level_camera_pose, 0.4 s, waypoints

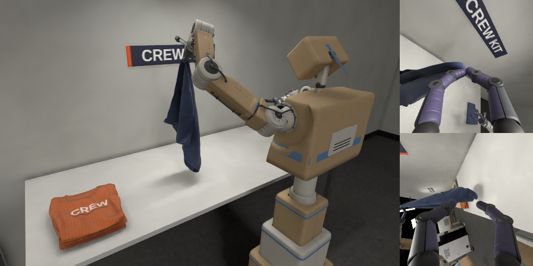R 404 473 1564, -92 39 -11, 39 92 -5, 39, tips 0 -28 146, 0 27 147. L -64 117 1324, -22 40 89, 44 -77 46, 0, tips 0 6 146, 0 -9 145. Base. Camera 1633, 0 37 93, 100 -1 0
R601618641408539489539592495039t500500500i500500500 L484529581478540589544423546000t500500500i500500500 B500500500

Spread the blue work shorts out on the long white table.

R601619640408538488540591485039 L488529581489541591564433538000t500472482i500537476
